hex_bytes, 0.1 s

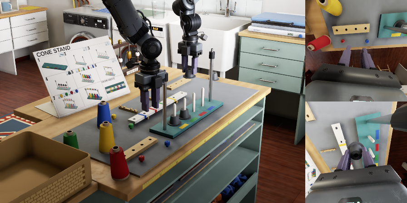R 154 564 1758, 0 100 0, 81 0 -59, 36. L -13 557 1341, 0 100 0, 77 0 64, 33. Base. Camera 742, 0 37 93, 100 1 0

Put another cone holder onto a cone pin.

7368C47E9800800800AAD800800800800800800A5A800800800
